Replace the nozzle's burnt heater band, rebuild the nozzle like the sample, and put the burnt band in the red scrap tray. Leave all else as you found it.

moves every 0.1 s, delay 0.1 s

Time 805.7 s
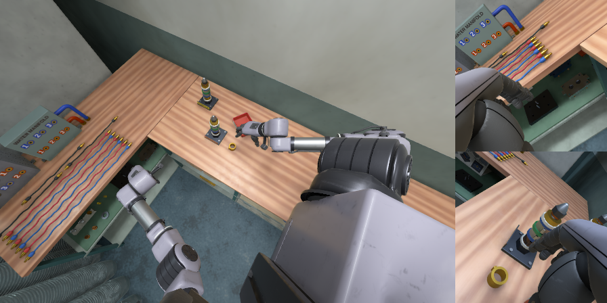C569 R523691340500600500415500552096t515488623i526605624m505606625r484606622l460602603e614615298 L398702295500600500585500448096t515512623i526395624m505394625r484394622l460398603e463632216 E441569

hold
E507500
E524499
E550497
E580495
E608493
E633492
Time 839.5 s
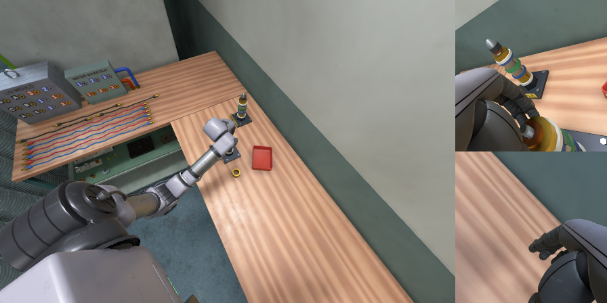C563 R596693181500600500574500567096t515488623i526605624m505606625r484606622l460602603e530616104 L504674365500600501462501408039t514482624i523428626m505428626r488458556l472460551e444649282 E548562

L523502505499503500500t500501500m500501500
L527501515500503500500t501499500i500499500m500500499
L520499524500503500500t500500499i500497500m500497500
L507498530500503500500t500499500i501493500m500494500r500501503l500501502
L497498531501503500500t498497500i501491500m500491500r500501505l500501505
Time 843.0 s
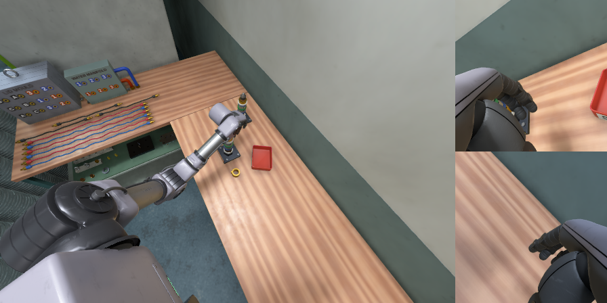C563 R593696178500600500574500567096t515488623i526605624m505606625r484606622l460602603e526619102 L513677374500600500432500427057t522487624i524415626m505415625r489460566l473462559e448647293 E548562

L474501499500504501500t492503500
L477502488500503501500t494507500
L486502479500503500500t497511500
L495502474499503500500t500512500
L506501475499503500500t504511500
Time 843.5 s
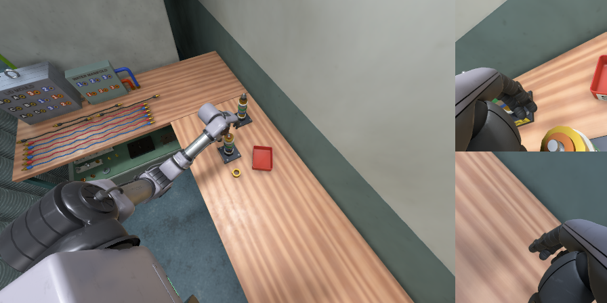C563 R596693181500600500574500567096t515488623i526605624m505606625r484606622l460602603e530616104 L505673371499600500428500431060t508490624i524415626m505415625r489460566l473462559e437644294 E548562

L517500479500503499500t507506500
L524500489500503499500t508501501
L526500499500503500500t508497501
L523499511500503500500t505494501
L516498519t502491500
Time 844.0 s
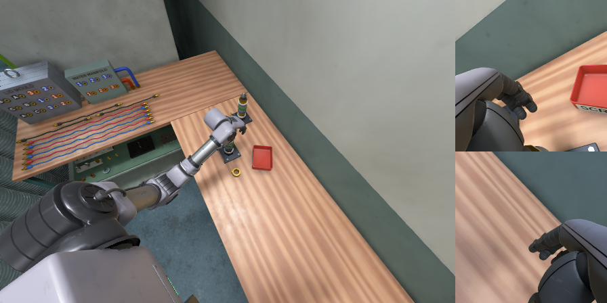C563 R596693181500600500574500567096t515488623i526605624m505606625r484606622l460602603e530616105 L514674366499600500425500434071t517501624i524415626m505415625r489460566l473462559e445646291 E548562

L504498524500503500500t498489500
L494498525500503500500t495490500
L483499520501503500500
L476500510501504500500t491501500
L474502497500504500500t493504500
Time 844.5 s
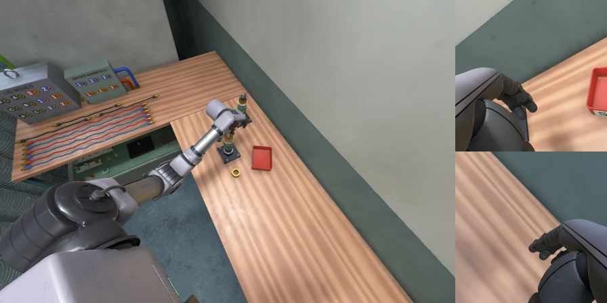C563 R593696179500600500574500567096t515488623i526605624m505606625r484606622l460602603e526619102 L510676375500600500421500438052t518482624i524415626m505415625r489460566l473462559e442645298 E548562

L477502487500504500500t494509500
L485502479499503500500t498511501
L495502474499503500500t501512501
L507501474499503500500t505509500
L517500479500503500500t507504500
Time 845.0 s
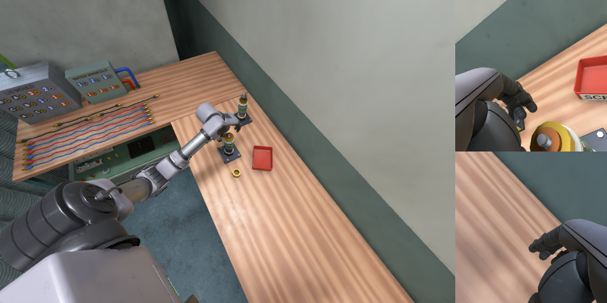C563 R596693181500600500574500567096t515488623i526605624m505606625r484606622l460602603e530616104 L507673367500600500418500443066t508497624i524415626m505415625r489460566l473462559e436644295 E548562

L524500490500503500500t508500500
L526499500t506495501
L522498511500502500500t503493501
L514499519500503500500t500492500
L503499524500504500500t497493500
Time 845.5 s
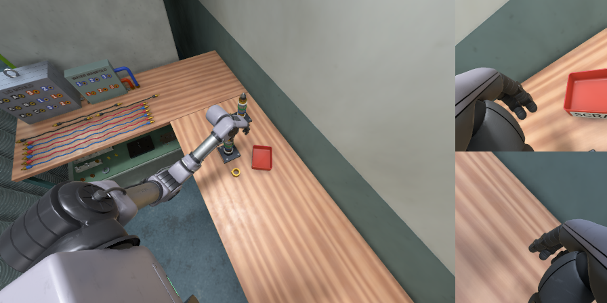C563 R596693181500600500574500567096t515488623i526605624m505606625r484606622l460602603e530616105 L518673368500600499416500446064t522494625i524415626m505415625r489460566l473462559e448643295 E548562

L492500524501504500500t493495500
L482500518501503500500t493501500
L476501508500503500500t495504500
L475501496500503500500t497506500
L479501486500503500500t500508500
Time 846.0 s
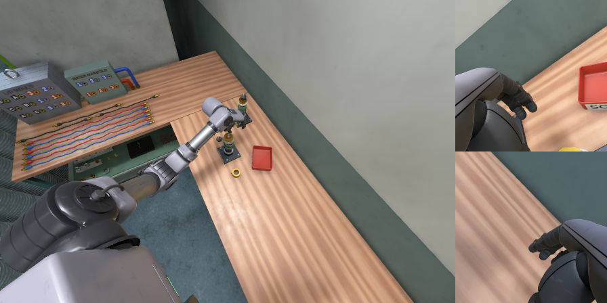C563 R596693181500600500574500567096t515488623i526605624m505606625r484606622l460602603e530616104 L510672375500600501413500451056t512487624i524415626m505415625r489460566l473462559e440640301 E548562

L487501478499503500500t501508500
L497501475499503500500t505505500
L509501476500503500500t505502500
L513500481500503499500t505498500
L499497492t504495501
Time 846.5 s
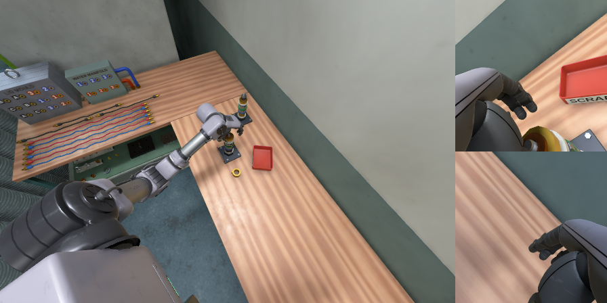C563 R596693181500600500574500567096t515488623i526605624m505606625r484606622l460602603e530616105 L510673364500600500410500456068t515498624i524415626m505415625r489460566l473462559e436643295 E548562

L481496502501500498500t502494501
L480497505501500498500t501494500
L491499501t499497500
hold
hold
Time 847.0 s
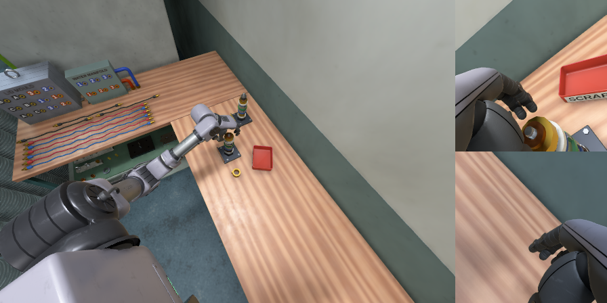C563 R596693181500600500574500567096t515488623i526605624m505606625r484606622l460602603e530616105 L505672365502600501410503456061t516491624i524415626m505415625r489460566l473462559e427641297 E548562

L499501500t499498500m500502500
L500502500t499495500i500503500m500505500
L500502500m500505500
Lt500496500i500504500m500505500
Lt500496500i500504500m500505500
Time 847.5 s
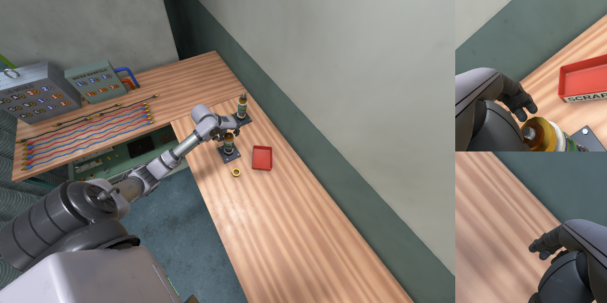C563 R596693181500600500574500567096t515488623i526605624m505606625r484606622l460602603e530616105 L504672365502600501410503456053t515487624i524418626m505419625r489460566l473462559e427641297 E548562

Lt500496500i500504500m500505500
Lt500496500i500505500m500505500
Lt500496500i499505500m500505500
Lt500501500i499506500m500505500
Li499506500m500500499
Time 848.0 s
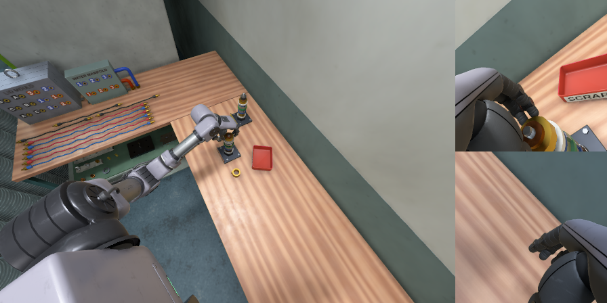C563 R596693181500600500574500567096t515488623i526605624m505606625r484606622l460602603e530616105 L504672365502600501410503456042t515483625i523426626m505426626r489460566l473462559e427641297 E548562

Li499507500
Lt500498500i500502500m500502500
Lt501489498i500506498m500506499r500500499l500500499
Lt501480497i499510497m500510498r500500497l500500497
Lt502476495i499513497m500512497
Lm500512496r500500497
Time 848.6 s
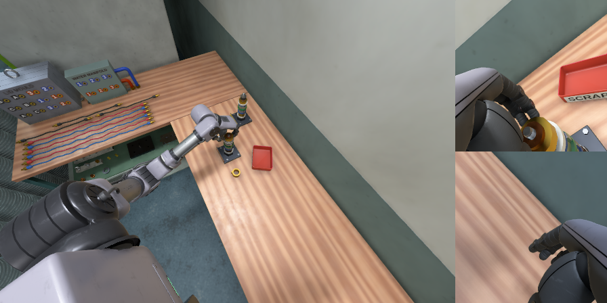C563 R596693181500600500574500567096t515488623i526605624m505606625r484606622l460602603e530616105 L504672365502600501410503456039t515482624i523429625m505428625r489460564l473462557e427641297 E548562

L500499500500499500500t502477495i499514497m500512496r500500497l500500498
L500499500500492500500l500500498
L500498500500485500500r500500497l500500498
L500497500500482500500t502476495r500499497l500499498
L500497500500482500500
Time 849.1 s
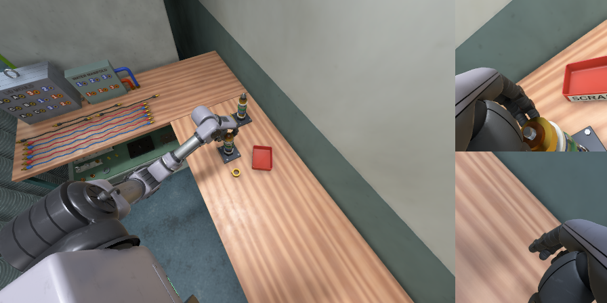C563 R596693181500600500574500567096t515488623i526605624m505606625r484606622l460602603e530616105 L504672365502600501415503447039t515482624i523429626m505428625r489460560l473462554e428643294 E548562

L500498500500489500500i499513497r500499498l500499498
L500499500
hold
Lr500499499l500499499
L500498500
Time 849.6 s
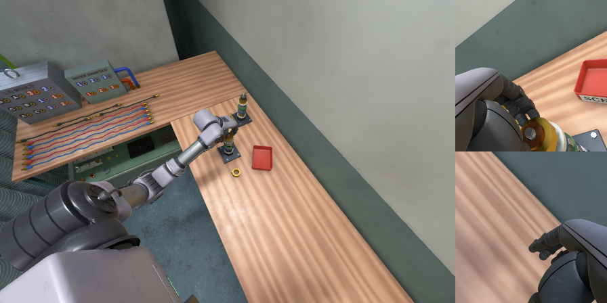C563 R596693181500600500574500567096t515488623i526605624m505606625r484606622l460602603e530616105 L504671365502600502426503433039t515483624i523429626m505428625r488459557l472461552e432645291 E548562

L500493500
L500486500
L500474500
L498467502
L488477511
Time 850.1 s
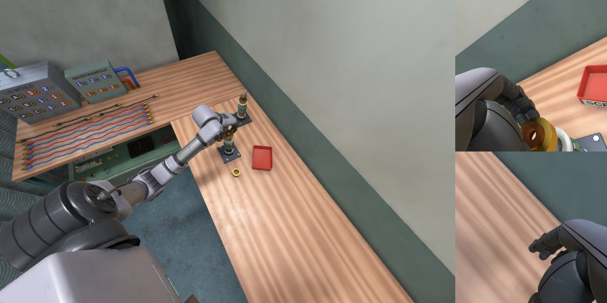C563 R596693181500600500574500567096t515488623i526605624m505606625r484606622l460602603e530616105 L504662365502600502426503433039t515483624i523429626m505428625r488458556l472460551e431643295 E548562

L477497519
L470519524
L470532525
L470539525
L470539524
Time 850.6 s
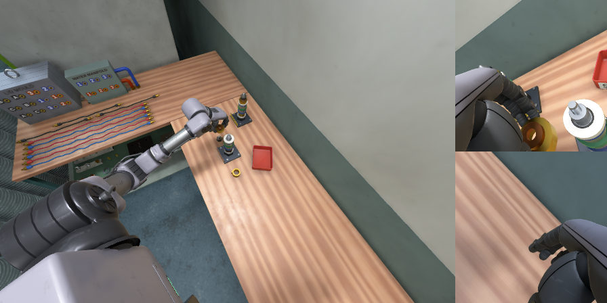C563 R596693181500600500574500567096t515488623i526605624m505606625r484606622l460602603e530616105 L490671377502600501425502433039t515483624i523429626m505428625r488458556l472460551e416635302 E548562

L469540524
L470538524
L471539524
L472541524
L479543518
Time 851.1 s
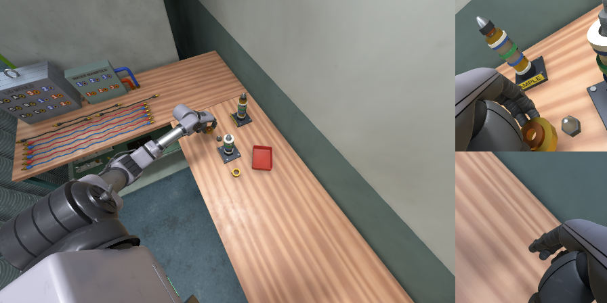C563 R596693181500600500574500567096t515488623i526605624m505606625r484606622l460602603e530616105 L476691388502600501426502433039t515483624i523429626m505428625r488458556l472460551e413633303 E548562

L487546511
L494544505
L499535501
L501523500
L501513500
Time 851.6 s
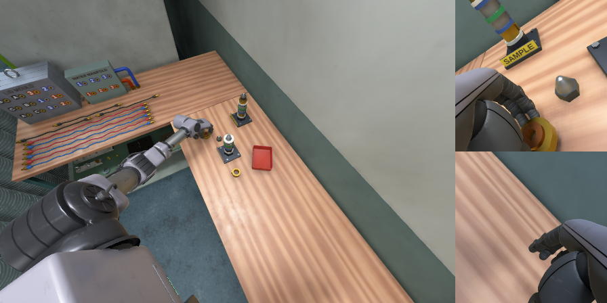C563 R596693181500600500574500567096t515488623i526605624m505606625r484606622l460602603e530616105 L470712392502600501426503433039t515483624i523429626m505428625r488458556l472460551e426636306 E548562

L500505500
hold
hold
L500500500t501488498i499506499m500506498
L500501500t500499500i500501500m500501500
Lt500501500i500499500m500499500
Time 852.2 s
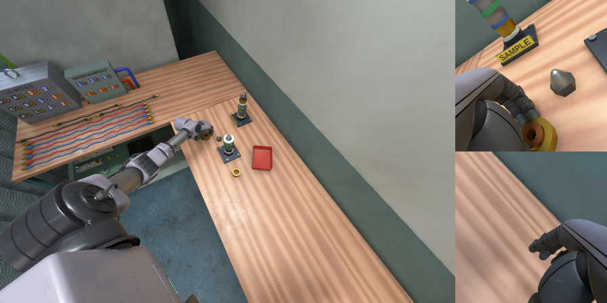C563 R596693181500600500574500567096t515488623i526605624m505606625r484606622l460602603e530616105 L470714392502600502426503433039t515483624i523429626m505428625r488458556l472460551e427636306 E548562

hold
L500501500t500500499i500499500m500499500
L500500500t500501500i500499500m500499500
L500494500t500504500i500495500m500495500
L500486500t500507500i501490500m500492500r500501505l500501504
L501474500t501508500i501488500m500489500r500502506l501502505
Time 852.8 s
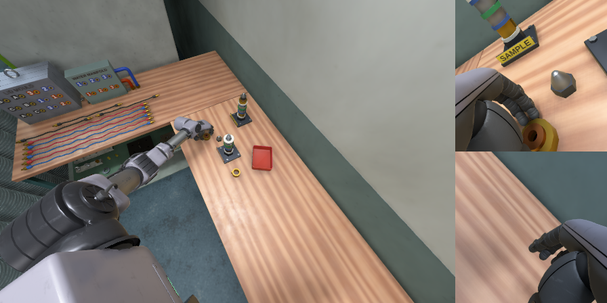C563 R596693181500600500574500567096t515488623i526605624m505606625r484606622l460602603e530616105 L470712392502600502426503433051t514489624i523423626m505422625r488458557l472461552e425636305 E548562

L503464499r500502506l501502506
L511460492t500502500m500495500r500501505l500501504
L520460485r500500504l500500503
L528463480t500499500
L532465478
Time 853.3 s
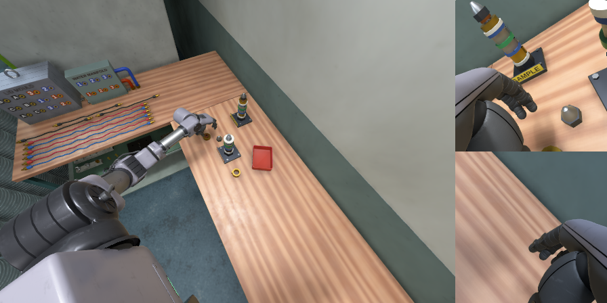C563 R596693181500600500574500567096t515488623i526605624m505606625r484606622l460602603e530616105 L476693388502600502426503433064t515494624i524414626m505414625r489460565l473462559e416634303 E548562

L533467477
L533469476
L532474475
L532480474
L530491473
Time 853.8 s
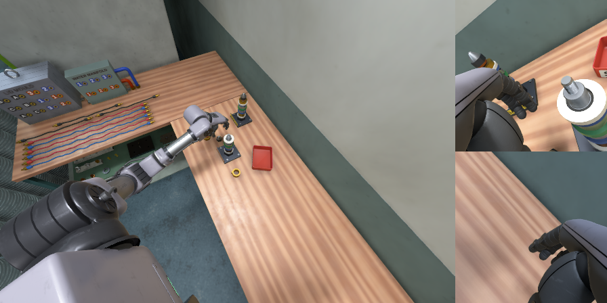C563 R596693181500600500574500567096t515488623i526605624m505606625r484606622l460602603e530616105 L495676374502600502426503433064t515493624i524414626m505414625r489460566l473462559e423640297 E548562

L526500474
L518504480
L511502488
L505500495
L502500498
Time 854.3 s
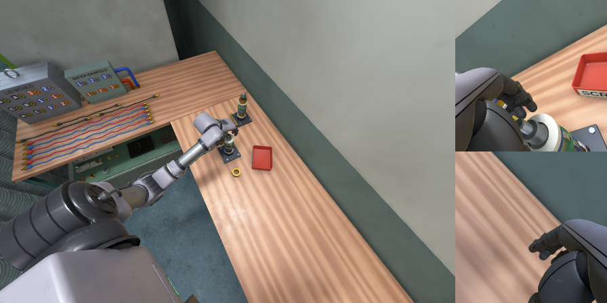C563 R596693181500600500574500567096t515488623i526605624m505606625r484606622l460602603e530616105 L504677365502600502426503433064t515493624i524414626m505414625r489460566l473462559e432646289 E548562

hold
hold
L500502500t500498500m500502500
L500503500t500495500i500503500m500505500
Lt500495500
Lt500495500i500503500m500505500
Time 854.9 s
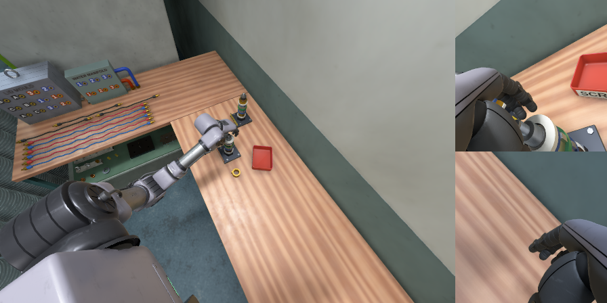C563 R596693181500600500574500567096t515488623i526605624m505606625r484606622l460602603e530616105 L504677365502600502426503433061t515491624i524415626m505416625r489460566l473462559e432646289 E548562

Lt500496500i500504500m500505500
Lt500496500i500504500m500505500
Lt500496500i500504500m500505500
Lt500496500i500505500m500505500
Lt500501500i499506500m500500499
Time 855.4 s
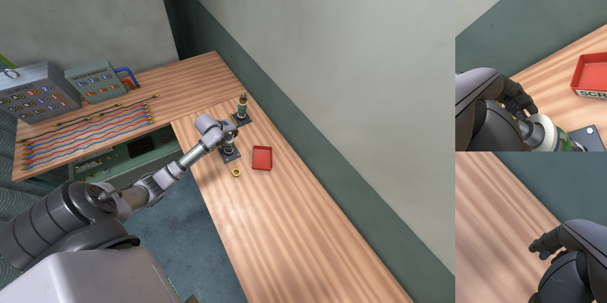C563 R596693181500600500574500567096t515488623i526605624m505606625r484606622l460602603e530616105 L504677365502600502426503433048t515485624i523421626m505423626r489460566l473462559e432646289 E548562

Li499506500m500499500
Lt500494499i500502499m500503499
Lt501486498i500504499m500507499r500500497l500500498
Lt501481497i500506498m500509498
Li499507499r500500497l500500497
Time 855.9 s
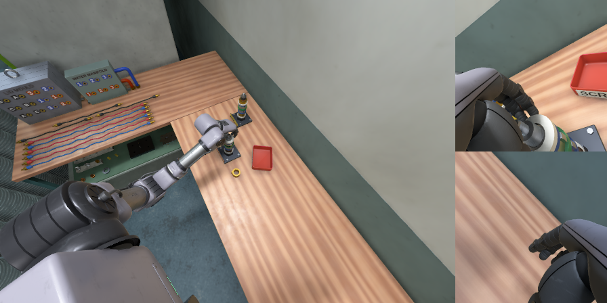C563 R596693181500600500574500567096t515488623i526605624m505606625r484606622l460602603e530616105 L504677365502600502426503433045t515485624i523424626m505425625r489460564l473462558e432646289 E548562

L500499500i499508499r500500497
L500494500m500509498l500500498
L500487500r500500497l500500498
L500475501
L499465502r500499497l500499498
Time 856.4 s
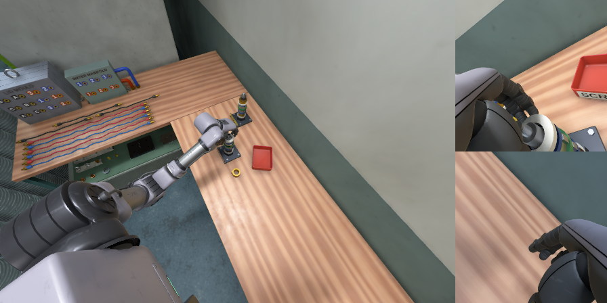C563 R596693181500600500574500567096t515488623i526605624m505606625r484606622l460602603e530616105 L504674365502600502426503433045t515484624i523424625m505425625r489460560l473462555e432645291 E548562

L495461508
L491468515t502483498r500499498l500499498
L486494522
L483521527r500499499l500499498
L483541526
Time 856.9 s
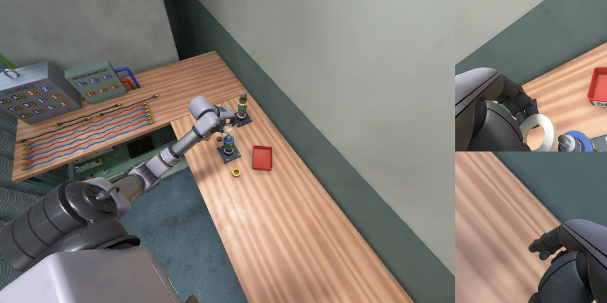C563 R596693181500600500574500567096t515488623i526605624m505606625r484606622l460602603e530616104 L501660371502600502426503433045t515484624i523424625m505425625r488459557l473461552e427640300 E548562

L486546522
L488548520
L487548519
L488545518
L490540516
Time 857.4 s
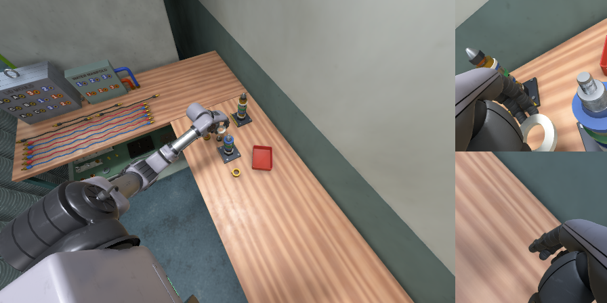C563 R596693181500600500574500567096t515488623i526605624m505606625r484606622l460602603e530616105 L492686384502600501426502433045t515484624i523424625m505425625r488458556l472460551e427639301 E548562

L493529511
L496517507
L498508503
L500503501
hold
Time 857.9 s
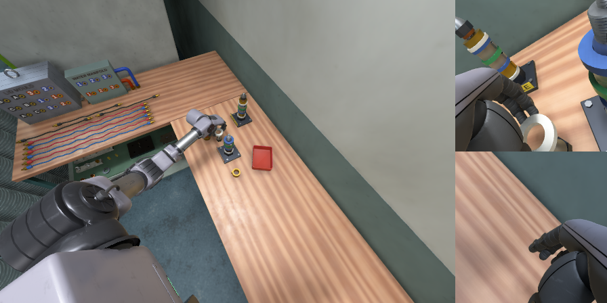C563 R596693181500600500574500567096t515488623i526605624m505606625r484606622l460602603e530616105 L489697388502600502426503433045t515484624i523424625m505425625r488458556l472460551e430639302 E548562

hold
L500506500
L501515499
L501526499
L501531499
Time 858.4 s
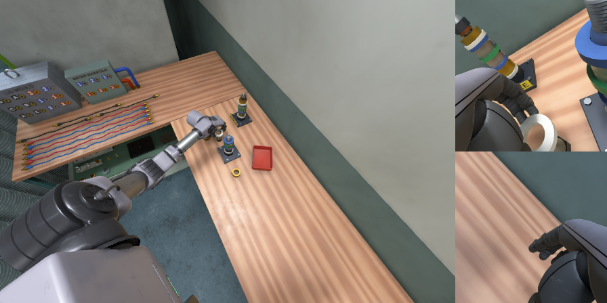C563 R596693181500600500574500567096t515488623i526605624m505606625r484606622l460602603e530616105 L490700388502600502426503433045t515484624i523424625m505425625r488458556l472460551e432639302 E548562

L500526500
L500517500
L499508500
L500503500
hold
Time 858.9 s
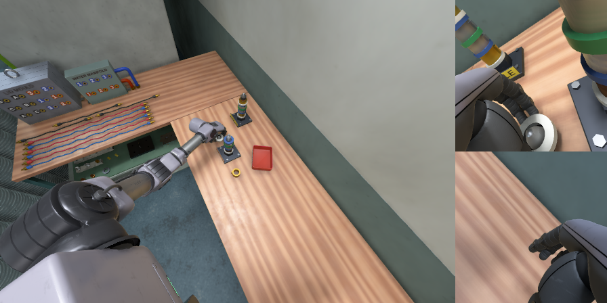C563 R596693181500600500574500567096t515488623i526605624m505606625r484606622l460602603e530616105 L490711388502600502426503433045t515484624i523424625m505425625r488458556l472460551e437640302 E548562

hold
L500500500t500487498i500506499m500507498r500499499
L500501500t500496500i500502500m500502500r500499500
Lt500501500i500499500m500499500r500501500
L500499500r500501501
L500493500i500499500m500499500
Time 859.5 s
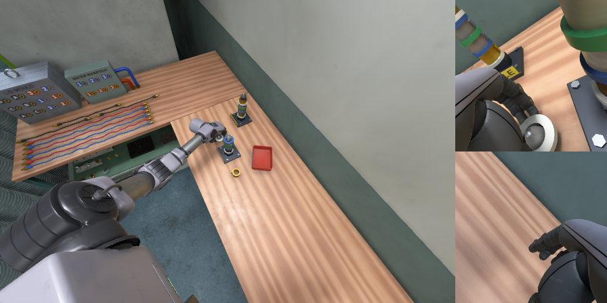C563 R596693181500600500574500567096t515488623i526605624m505606625r484606622l460602603e530616105 L490711388502600502426503433047t515486625i523423626m505424625r488458556l472460551e438640302 E548562

L500484500t500501500i500499500m500499500
L501469498t500503500i500497500m500497500
L502458494t500506500i501494500m500493500r500501502l500501502
L505452485i501493500m500492500r500501505l500501504
L509451477t500503500r500501505l500501504
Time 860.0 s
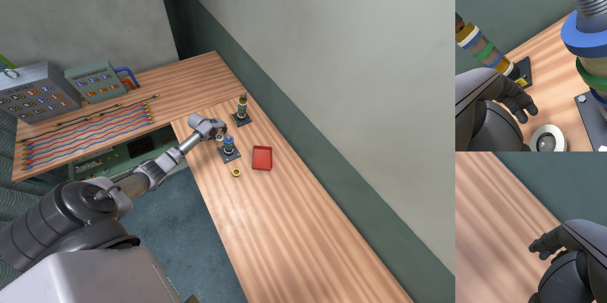C563 R596693181500600500574500567096t515488623i526605624m505606625r484606622l460602603e530616105 L490697386502600502426503433057t515490625i524418626m505419625r488459558l472461552e429640300 E548562

L513453471i500498500r500501506l500501505
L516459470l500501504
L521476468r500500503l500501504
L525493468499500500500
L522502475r500500501
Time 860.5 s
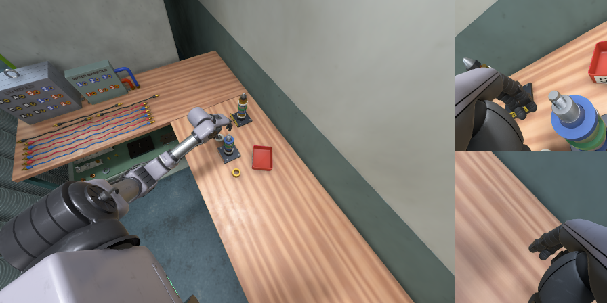C563 R596693181500600500574500567096t515488623i526605624m505606625r484606622l460602603e530616105 L499678371502600502426503433062t515492625i524415626m505415625r489460565l473463559e428644292 E548562

L515502484
L507501493
hold
hold
hold
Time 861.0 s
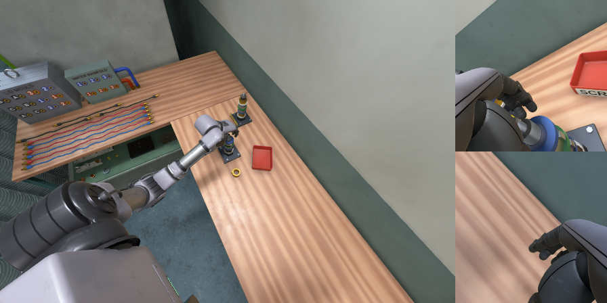C563 R596693181500600500574500567096t515488623i526605624m505606625r484606622l460602603e530616105 L504679365502600502426502433062t515492625i524415626m505415625r489460566l473463560e432646288 E548562

L500501500t500497500i500503500m500504500
L500503500t500495500i500504500m500505500
Li500504500m500505500
Lt500496500i500505500m500505500
Lt500496500i500505500m500505500
Lt500496500i500505500m500505500
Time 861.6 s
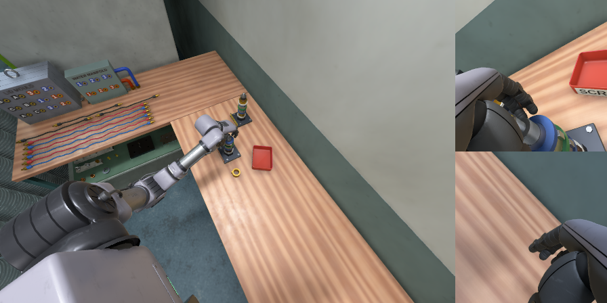C563 R596693181500600500574500567096t515488623i526605624m505606625r484606622l460602603e530616105 L504679365502600502426502433051t515487625i523420626m505421626r489460566l473463560e433646288 E548562

Lt500496500i500505500m500505500
Lt500501500i499506500m500505500
Lt500499500i500501500m500501500
Lt501490499i500503499m500503499r500500499l500500499
Lt501481497i500506499m500506498r500500497l500500497
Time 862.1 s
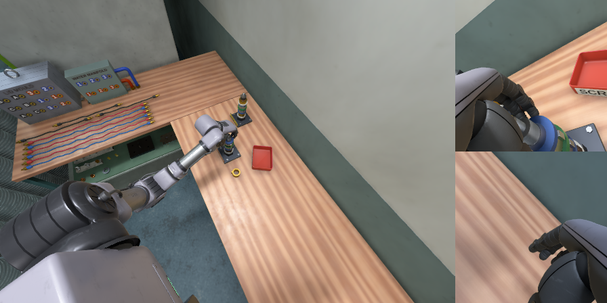C563 R596693181500600500574500567096t515488623i526605624m505606625r484606622l460602603e530616105 L504679365502600502426502433045t515485625i523424626m505426626r489460566l473463559e433646288 E548562

Lt501478496i499510498m500509497
Lr500500497l500500497
Lt502479496i499512498m500511497r500500497l500500498
L500499500l500500498
L500494500r500500497l500500498
L500486500
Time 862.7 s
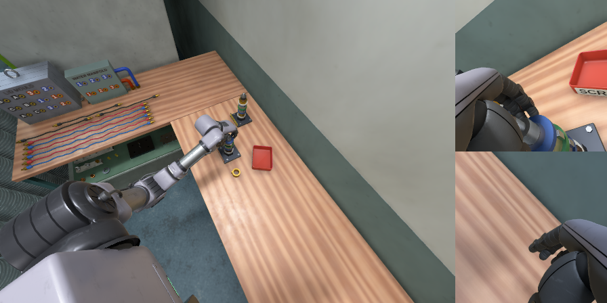C563 R596693181500600500574500567096t515488623i526605624m505606625r484606622l460602603e530616105 L504679365502600502426502433042t515483624i523425625m505426625r489460561l473463555e432646288 E548562

L500474501r500499497l500499498
L500463501
L498458505
L494460510r500499499l500499498
L487484520
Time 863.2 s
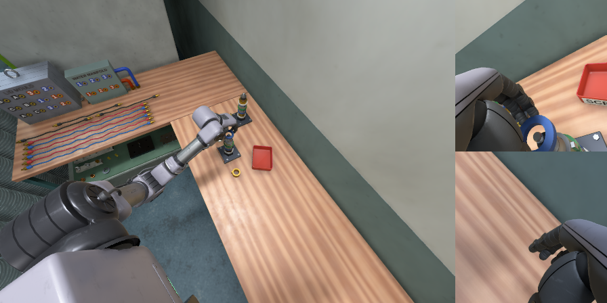C563 R596693181500600500574500567096t515488623i526605624m505606625r484606622l460602603e530616105 L504665365502600502426503433042t515483624i523425625m505426625r488459557l473462553e431643294 E548562

L482512529
L481535529r500499499l500499499
L484544525
L486548522
L487547520
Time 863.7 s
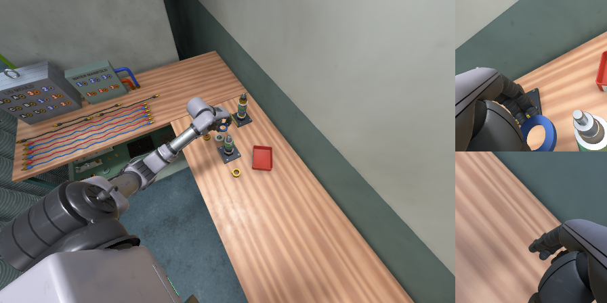C563 R596693181500600500574500567096t515488623i526605624m505606625r484606622l460602603e530616104 L496672378502600501426502433042t515483624i523425625m505426625r488457556l472460550e424638301 E548562

L488545519
L490539516
L493529512
L496518508
L498508503
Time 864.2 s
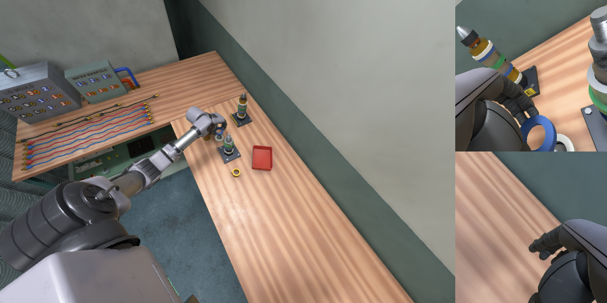C563 R596693181500600500574500567096t515488623i526605624m505606625r484606622l460602603e530616105 L490693388502600501426502433042t515483624i523425625m505426625r488457556l472460550e429638302 E548562

hold
L500500500
hold
L500501500
L501506500
L501514501
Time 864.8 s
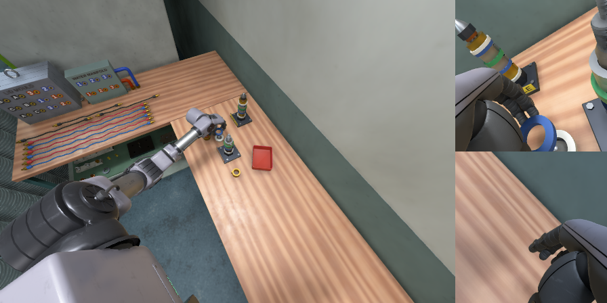C563 R596693181500600500574500567096t515488623i526605624m505606625r484606622l460602603e530616105 L490695388502600502426502433042t515483624i523425625m505426625r488457556l472460550e430639302 E548562

L501525501
L501531500
L501527500
L501517500
L500508500
